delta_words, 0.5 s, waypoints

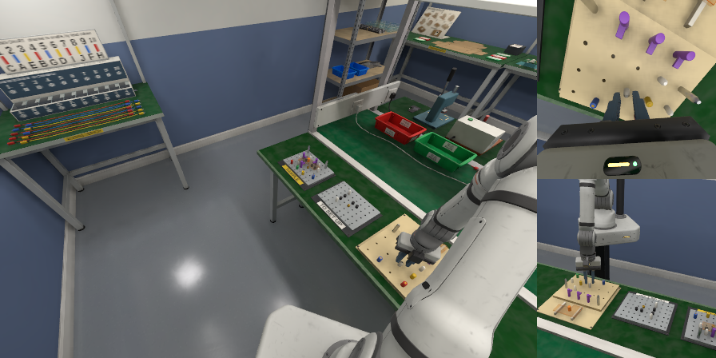R 472 747 326, 0 100 -1, 88 0 -48, 21. Base. Camera 1551, 0 72 70, 100 0 0

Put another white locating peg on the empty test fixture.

R down 19 tipaway 0 B500500500
